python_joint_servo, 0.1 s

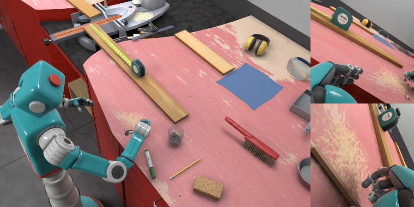R joints 45 35 -36 87 66 -61 -29, 424 -113 927, 15 6 -99, 60 78 14, 16, tips 10 13 72, 11 49 72, 4 29 49, -7 26 44, -14 26 40. L joints -35 30 10 137 80 -25 43, 261 115 978, 31 -94 -11, -94 -33 13, 63, tips 10 8 81, 14 -69 82, 3 -70 83, -8 -70 80, -19 -69 68. Torso joints 397. Camera -56 -766 2052, 42 50 -76, 80 -60 4
right.servo_j([0.786, 0.617, -0.629, 1.513, 1.144, -1.066, -0.500])
right.gripper.move(0.016)
right.move_thumb(0.010, 0.013, 0.072)
right.move_index(0.011, 0.049, 0.072)
right.move_middle(0.004, 0.029, 0.049)
right.move_ring(-0.007, 0.026, 0.044)
right.move_little(-0.014, 0.026, 0.040)
left.servo_j([-0.604, 0.531, 0.183, 2.389, 1.390, -0.440, 0.743])
left.gripper.move(0.063)
left.move_thumb(0.010, 0.008, 0.081)
left.move_index(0.014, -0.069, 0.082)
left.move_middle(0.003, -0.070, 0.083)
left.move_ring(-0.008, -0.070, 0.080)
left.move_little(-0.019, -0.069, 0.068)
torso.move(0.397)

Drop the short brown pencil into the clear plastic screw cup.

right.servo_j([0.776, 0.613, -0.632, 1.503, 1.141, -1.052, -0.511])
right.move_index(0.011, 0.049, 0.073)
right.move_ring(-0.007, 0.026, 0.043)
